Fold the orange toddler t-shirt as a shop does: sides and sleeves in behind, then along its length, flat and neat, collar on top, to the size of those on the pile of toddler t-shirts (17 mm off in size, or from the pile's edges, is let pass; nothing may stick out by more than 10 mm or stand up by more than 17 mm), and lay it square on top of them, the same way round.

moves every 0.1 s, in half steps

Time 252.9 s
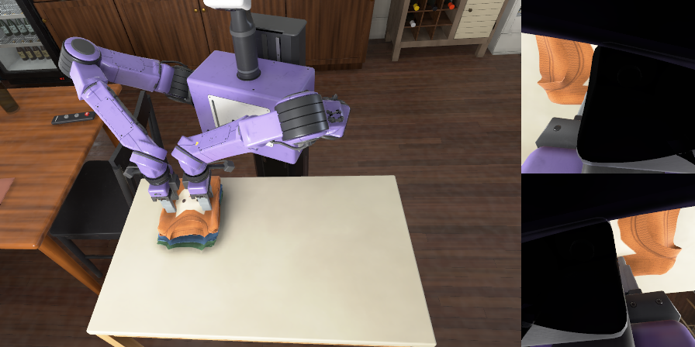C550 R413714398500600500500500400036e366621456 L440714398500600500500500600036e509616375

hold
R500498500 L500500500
R500492500e496504505 L500492500
R500484500 L500484500
R499476502 L500476500
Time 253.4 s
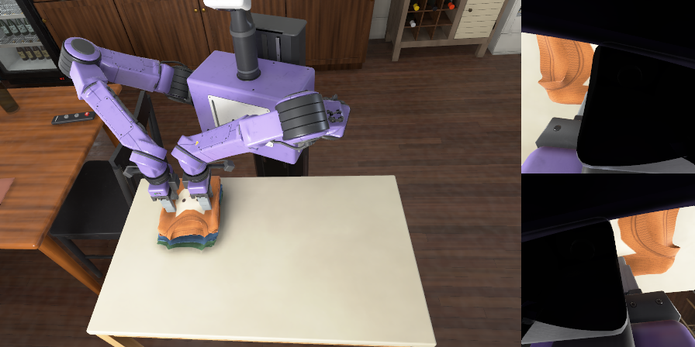C550 R413713398500600500500500400036e366621457 L440713398500600500500500600036e509616375

R500470500 L500470500
R500468500 L500468500
R502470501 L500470500e512494499
R500476500 L500476500
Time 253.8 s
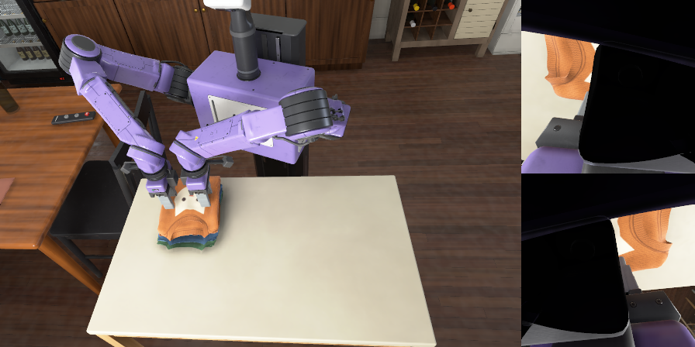C550 R413708398500600500500500400036e366620459 L440708398500600500500500600036e511614375

R500484500
L500492500
hold
hold
